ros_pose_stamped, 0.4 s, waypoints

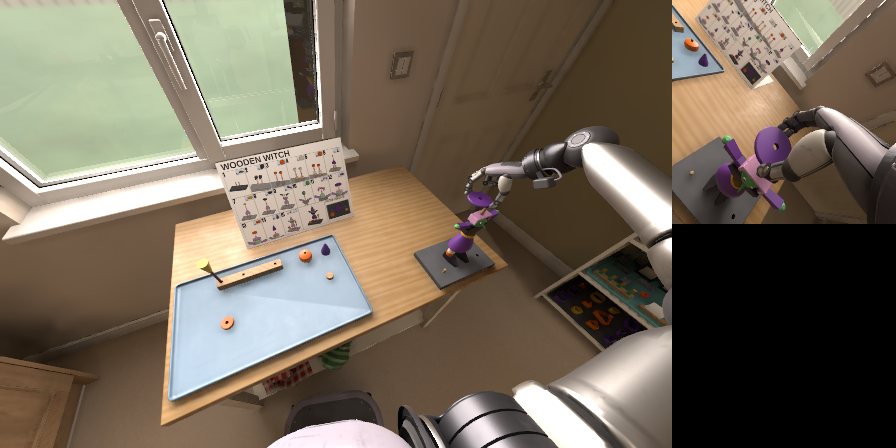R 504 -431 275, -5 11 -99, 90 43 0, 52, tips 13 6 105, 20 70 105, 5 70 105, -9 36 47. Base. Head -7 49. Camera 128 -13 658, 66 -8 -75, -13 -99 0
pose: {position: {x: 0.5043, y: -0.4313, z: 0.2754}, orientation: {x: -0.534, y: -0.844, z: -0.030, w: 0.052}}
gripper: {position: 0.0520}
thumb: {thumb_x: 0.0129, thumb_y: 0.0057, thumb_z: 0.1047}
index: {index_x: 0.0200, index_y: 0.0704, index_z: 0.1054}
middle: {middle_x: 0.0053, middle_y: 0.0702, middle_z: 0.1055}
ring: {ring_x: -0.0085, ring_y: 0.0361, ring_z: 0.0468}
base: {forward: 0.0000, left: 0.0000, turn_left: 0.000}
head: {pan: -0.128, tilt: 0.848}

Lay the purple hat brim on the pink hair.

pose: {position: {x: 0.5094, y: -0.4777, z: 0.2696}, orientation: {x: -0.496, y: -0.867, z: -0.028, w: 0.048}}
gripper: {position: 0.0375}
thumb: {thumb_x: 0.0127, thumb_y: 0.0150, thumb_z: 0.1045}
index: {index_x: 0.0197, index_y: 0.0657, index_z: 0.1053}
middle: {middle_x: 0.0052, middle_y: 0.0656, middle_z: 0.1050}
ring: {ring_x: -0.0085, ring_y: 0.0361, ring_z: 0.0467}
base: {forward: 0.0001, left: -0.0001, turn_left: 0.000}
